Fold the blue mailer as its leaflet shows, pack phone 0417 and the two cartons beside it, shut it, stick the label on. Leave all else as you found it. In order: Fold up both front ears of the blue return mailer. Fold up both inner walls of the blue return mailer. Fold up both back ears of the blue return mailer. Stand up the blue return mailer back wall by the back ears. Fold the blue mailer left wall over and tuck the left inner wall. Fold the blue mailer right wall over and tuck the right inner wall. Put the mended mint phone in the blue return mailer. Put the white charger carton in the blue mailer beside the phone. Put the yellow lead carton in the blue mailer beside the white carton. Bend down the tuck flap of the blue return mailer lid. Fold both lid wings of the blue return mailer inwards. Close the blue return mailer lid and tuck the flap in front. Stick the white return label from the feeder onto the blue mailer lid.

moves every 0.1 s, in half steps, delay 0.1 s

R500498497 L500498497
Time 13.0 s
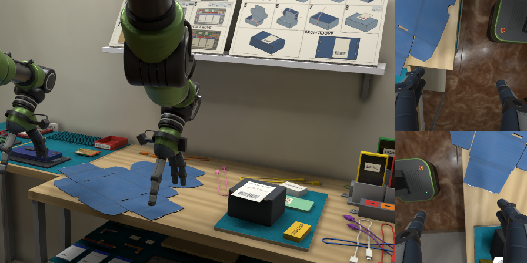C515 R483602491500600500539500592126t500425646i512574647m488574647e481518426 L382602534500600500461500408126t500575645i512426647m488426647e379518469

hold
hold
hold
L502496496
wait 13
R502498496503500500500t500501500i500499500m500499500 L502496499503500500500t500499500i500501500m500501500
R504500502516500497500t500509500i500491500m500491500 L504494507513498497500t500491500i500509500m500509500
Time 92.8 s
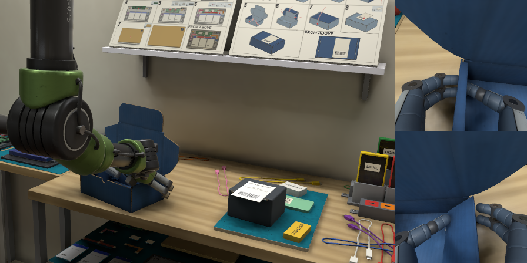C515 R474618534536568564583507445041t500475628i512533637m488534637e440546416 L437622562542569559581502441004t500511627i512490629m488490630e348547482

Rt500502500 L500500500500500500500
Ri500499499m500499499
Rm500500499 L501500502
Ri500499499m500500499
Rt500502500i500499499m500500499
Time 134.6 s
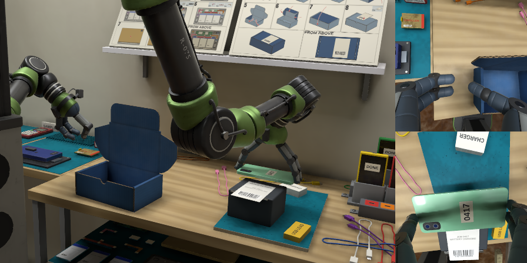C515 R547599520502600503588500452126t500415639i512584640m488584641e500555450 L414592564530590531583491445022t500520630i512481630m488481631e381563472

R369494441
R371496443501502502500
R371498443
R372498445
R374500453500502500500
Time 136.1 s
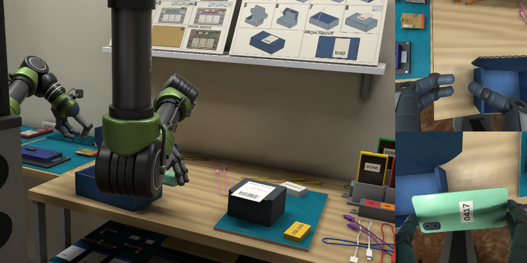C515 R473601515503600504587499450126t500415639i512584640m488584641e471564421 L414592564530590531583491445022t500520630i512481630m488481631e381563473

R399506560
R400506561
R400508561503500500500
R418506549
R449502529
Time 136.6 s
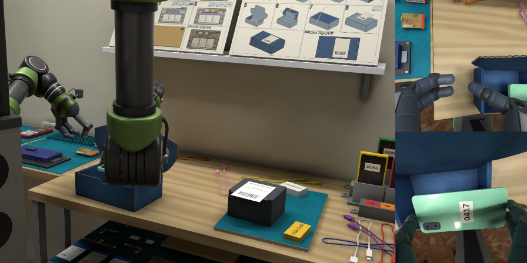C515 R454603527503600503586499449126t500415639i512584640m488584641e471564433 L413592564530590531583491445022t500520630i512481630m488481631e381563473

hold
hold
R500498497
R500498497501500502500
R500500497
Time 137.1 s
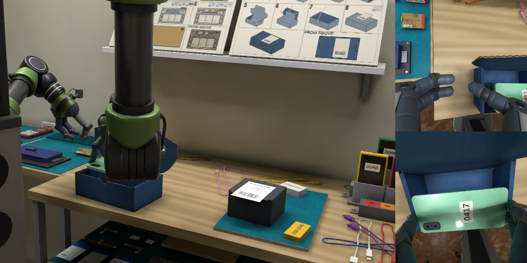C515 R445604532503600505586500449126t500415639i512584640m488584641e470563436 L413592564530590531583491445022t500520630i512481630m488481631e381563473

R497506500
R496514501
R496528501
R497538500
R499552498
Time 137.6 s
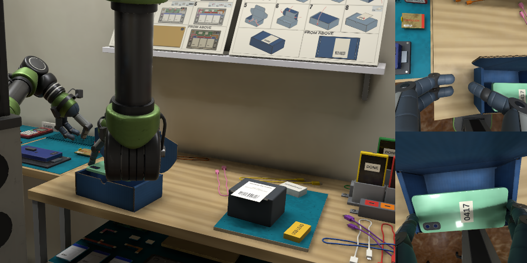C515 R445606533503600505586500449126t500415639i512584640m488584641e470563436 L413592564530590531583491445022t500520630i512481630m488481631e381563473

R500562497
R503576495
R506584492
R507586489t500527514i500494503m500492503
R504588492
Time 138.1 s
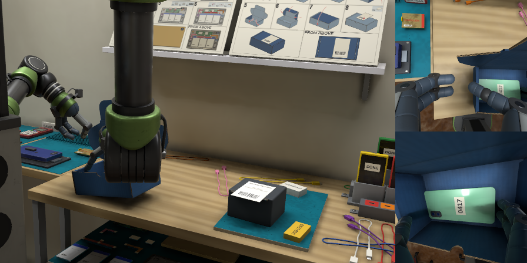C515 R444613534495599511586510450126t500406633i512573645m488573645e470563434 L413592563530590531583491445022t500520630i512481630m488481631e381563473

R498500507499500498500m500493503
hold
hold
Rt500521509i500497501m500496502
Rt500519508i500496502m500496502
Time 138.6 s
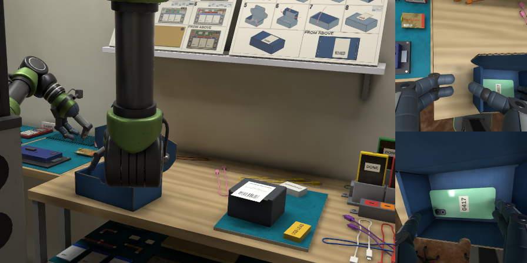C515 R443612535486598516585520451126t500419641i512569647m488566648e471564431 L413592564530590531583491445022t500520630i512481630m488481631e381564473

R503514495
R502512496t500519505i500492502m500492500
Rt500511502i500493502 L500500500
R499496498t500492496i500504497m500509496
Rt500493496i500504497m500506497
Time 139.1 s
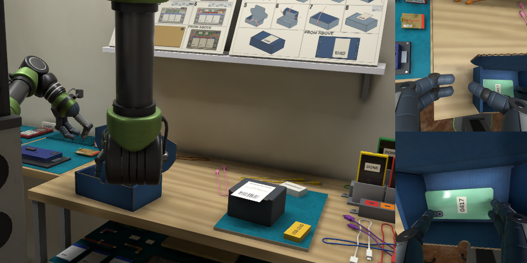C515 R444614535492599512586513450100t500442649i512561650m488557650e471564433 L414592564530590531583491445022t500520630i512481630m488481631e381563473

Rm500504497
Rt500501499i500498499
Rt500504499i500496499m500497499
Rt500504500i500496500m500496500
Rt500504500i500496500m500495500
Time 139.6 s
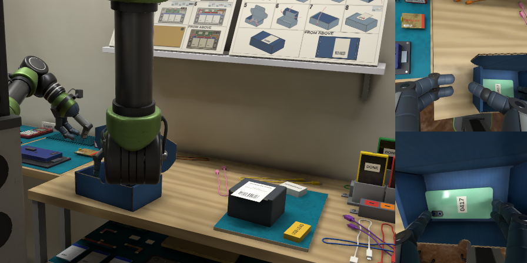C515 R444613534493599512586512450110t500436646i512564647m488562647e471564433 L413592564530590531583491445022t500520630i512481630m488481631e381563473

Rt500505500i500495500m500495500
Ri500495500m500495500
Rt500504500i500495500m500495500
Rt500505500i500495500m500495500
Rt500505500i500495500m500495500
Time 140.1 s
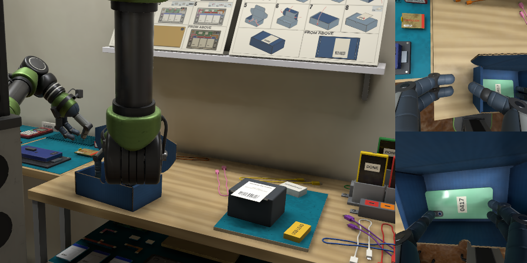C515 R444613534493599512586512450096t500443646i512557647m488555647e471564433 L413592564530590531583491445022t500520630i512481630m488481631e381563473

Rt500505500i500495500m500495500
Rt500505500i500495500m500495500
Rt500505500i500495500m500495500
Rt500505500i500495500m500495500
Rt500505500i500495500m500495500
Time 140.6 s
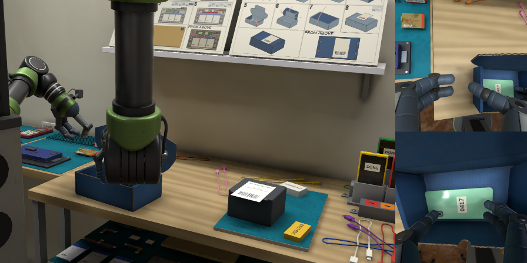C515 R444614534493599512586512450083t500449646i512550647m488548646e471564433 L413592564530590531583491445022t500520630i512481630m488481631e381563473

Rt500505500i500495500m500495500
Rt500505500i500495500m500495500
Rt500505500i500495500m500495500
Rt500505500i500495500m500495500
Rt500505500i500495500m500495500
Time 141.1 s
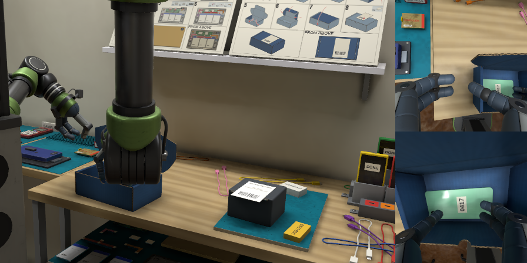C515 R444614534493599512586512450067t500457646i512542647m488541646e471564433 L413592564530590531583491445022t500520630i512481630m488481631e381563473

Rt500505500i500495500m500495500
Rt500505500i500495500m500495500
Rt500505500i500495500m500495500
Rt500505500i500495500m500495500
Rt500505500i500495500m500495500
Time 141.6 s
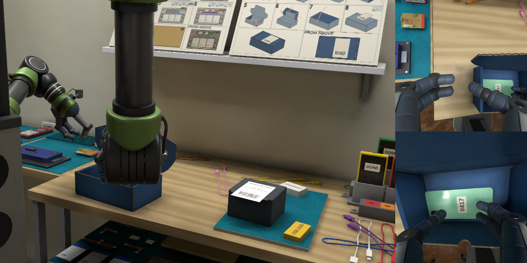C515 R444614534493599512586512450054t500464646i512536647m488535647e471564433 L413592564530590531583491445022t500520630i512481630m488481631e381563473

Rt500505500i500495500m500495500
Rt500505500i500495500m500495500
Rt500505500i500495500m500495500
Rt500505500i500495500m500495500
Rt500505500i500495500m500495500
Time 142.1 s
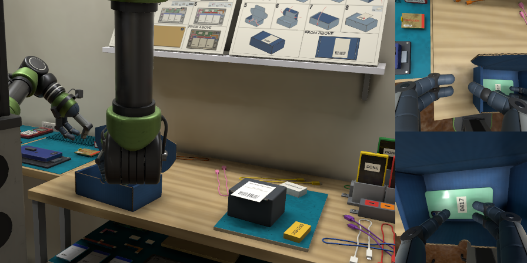C515 R444614534493599512586512450039t500472646i512528647m488527647e471564433 L413592564530590531583491445022t500520630i512481630m488481631e381563473

Rt500505500i500495500m500495500
Rt500505500i500495500m500495500
Rt500505500i500495500m500495500
Rt500505500i500495500m500495500
Rt500505500i500495500m500495500
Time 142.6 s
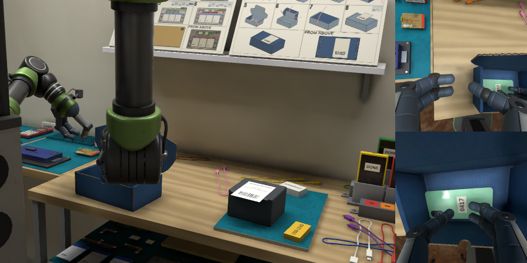C515 R444614534493599512586512450024t500479646i512521647m488520647e471564433 L413592564530590531583491445022t500520630i512481630m488481631e381563473

Rt500505500i500495500m500495500
Rt500505500i500495500m500495500
Rt500505500i500495500m500495500
Rt500505500i500495500m500495500
Rt500505500i500495500m500495500
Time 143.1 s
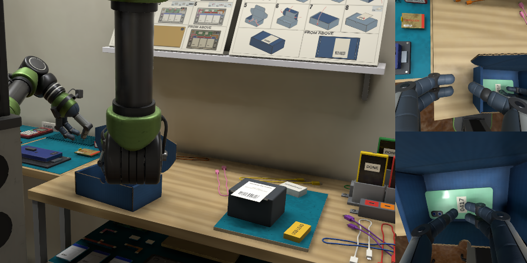C515 R444614534493599512586512450010t500486646i512514647m488513647e471564433 L413592564530590531583491445022t500520630i512481630m488481631e381563473

Rt500505500i500495500m500495500
R502490496497500497500t500493500i500505500m500506500
R502462490491502489500t500483500i500515500m500516500
R510438481489504483500t500475500i500523500m500525500
R537436467493506482500t500473500i500527500m500528500
